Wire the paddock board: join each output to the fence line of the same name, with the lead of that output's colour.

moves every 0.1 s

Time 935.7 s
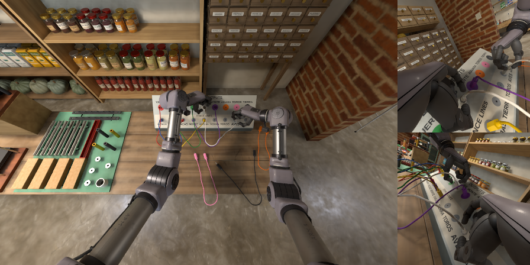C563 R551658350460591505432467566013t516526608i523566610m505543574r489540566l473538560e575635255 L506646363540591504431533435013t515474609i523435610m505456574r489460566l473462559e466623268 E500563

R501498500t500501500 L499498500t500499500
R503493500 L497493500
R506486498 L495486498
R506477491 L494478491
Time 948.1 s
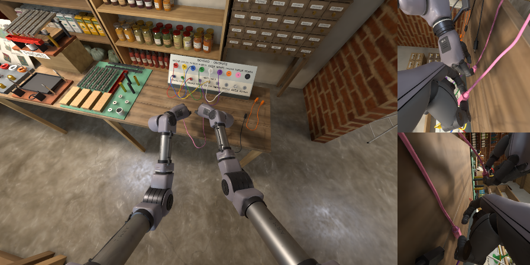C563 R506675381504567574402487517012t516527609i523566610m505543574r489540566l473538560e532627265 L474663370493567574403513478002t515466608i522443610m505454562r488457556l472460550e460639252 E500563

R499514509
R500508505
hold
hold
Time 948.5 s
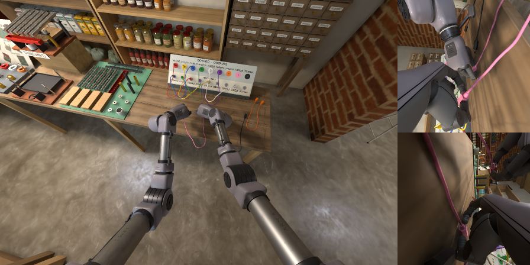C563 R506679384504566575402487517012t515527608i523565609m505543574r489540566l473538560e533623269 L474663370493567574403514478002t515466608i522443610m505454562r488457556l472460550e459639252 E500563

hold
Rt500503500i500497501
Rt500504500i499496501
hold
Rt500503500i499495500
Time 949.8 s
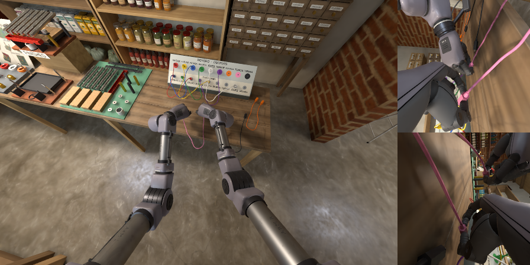C563 R507673380504567574402487517001t514535607i522558609m505544571r489540563l473538557e532630263 L474663370493567574403514478002t515466608i522443610m505454562r488457556l472460550e459639252 E500563

R522480471498500501500t503512495i499487492m500500497l500500498 L502496497498500498500
R525481470496501503500t504514494i499485491m500500497r500500497l500500498 L504492494494499496500
R523477474493503506500t504516492i499483489m500500497l500501498 L506487492491499494500
R517473481489505509500t504518491i498482488m500500497r500501497l500501498 L508483491489499493500
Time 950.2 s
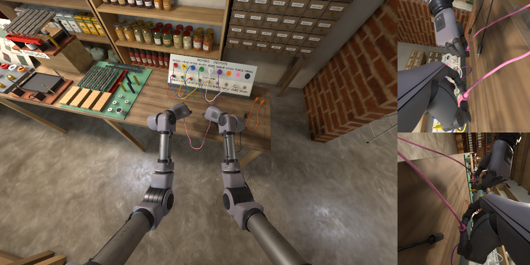C563 R517665367502571570403483520001t514535607i522558610m505544567r489540559l473538554e534639251 L476660367496573568404517476002t515466608i522443610m505454562r488457556l472460550e460639252 E500563

R510472488486505510500i499482487m500500497l500501498 L509481490487499492500
R506473492485505511500r500501498l500501498 L510478489486499491500
R505475495486505511500t505518491m500501498r500501498 L509479489485499490500
R505475495486506511500 L510479487484499489500t503490495i499511493
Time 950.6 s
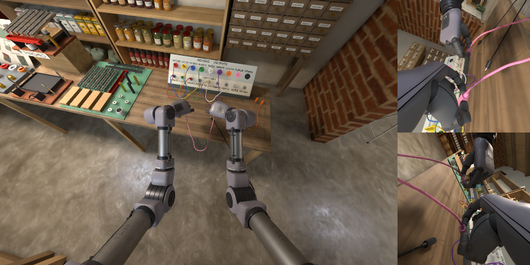C563 R520654362494584555409473532001t514535607i522558610m505544564r488542557l472539552e537638254 L480651362505585552408524470002t515466608i522443610m505454562r488457556l472460550e461636256 E500563

R504476495486505511500 L509479488485499490500t503488494i499512492
R504476495486505511500 L510479488485499490500t504485493i499514491
R505476494485505511500 L510479488485499490500t503490496i499510494
R504476495486505511500 L510480488485499490500t503491496
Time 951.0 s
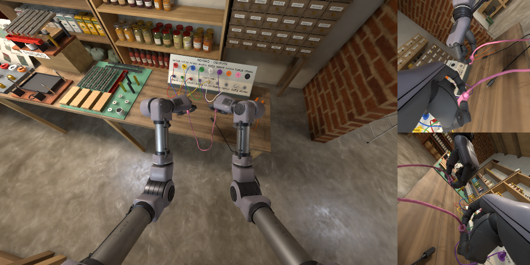C563 R521643359484592537417467545002t514535607i522558610m505545563r488542556l472539551e541635258 L485643355518593532412530462002t515466608i522443609m505454562r488457556l472460550e461633260 E500563

R504477495486505511500 L509480488485499490500
R504477494486506511500 L509480487484499490500
R505478494486506511500 L509480488485499490500
R505477495486505511500 L509481488485499490500
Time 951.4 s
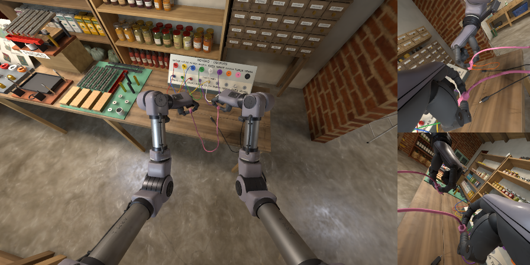C563 R522634356471594520427465559002t514535607i522558610m505545563r488542556l472539551e546633263 L490634349531594511418533454003t515467609i522444609m505454562r488457556l472460550e460630263 E500563

R505480496487504510500 L508485491488500492500
R503483496489504508500 L506489493491500494500
R502488496492503506500 L504492495493500495500
R501491497494502505500 L503493495495499496500
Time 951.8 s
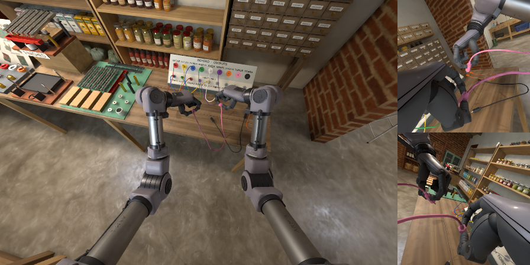C563 R524626353460591507435467569002t514535607i522558610m505545563r488542556l472539551e551630266 L493628345541591497421533448003t515467609i522444609m505454562r488457556l472460550e459629265 E500563

R502494499497501503500 L502496497497500498500
L501499499
R500500500
hold
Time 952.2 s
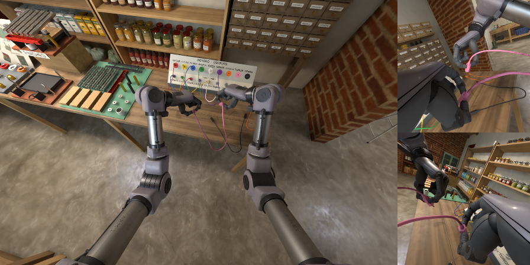C563 R524625353458590504437467570002t514535607i522558610m505545563r488542556l472539551e552630266 L493627344542591494422533447003t515467609i522444609m505454562r488457556l472460550e458629265 E500563

Ri499481486r500501500l500501499
hold
hold
B503499499
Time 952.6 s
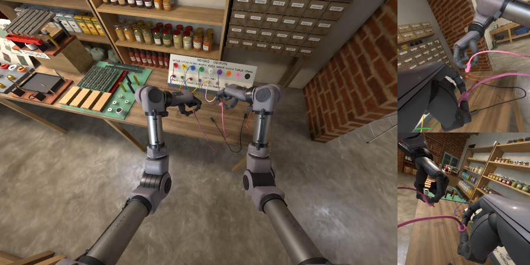C563 R524625353458590505437467570002t514535607i522558610m505545563r488543556l472540550e552630266 L493627344542591495422533447003t515467609i522444609m505454562r488457556l472460550e458629265 E500563

B512496497
B524492493
B536488490
B545485488
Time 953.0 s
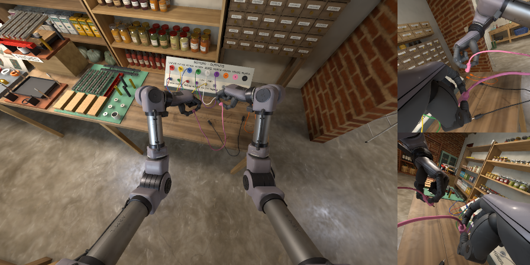C563 R524625353458590505437467570002t514535607i522558610m505545563r488543556l472540550e552630266 L493627344542591495422533447003t515467609i522444609m505454562r488457556l472460550e459629265 E500563

B553482486
B559480484
B560479483
B559479483
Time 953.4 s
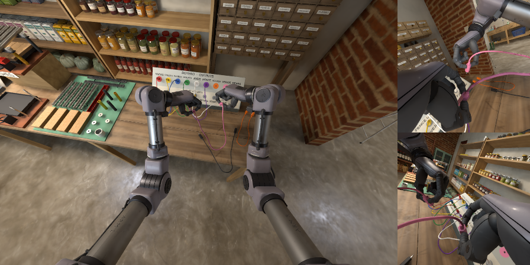C563 R524625353458590505437467570002t514535607i522558610m505545563r488543556l472540550e552630266 L493627345542591495422533447003t515467609i522444609m505454562r488457556l472460550e458629265 E500563

B556480484
B549483486
B541486488
B529490492
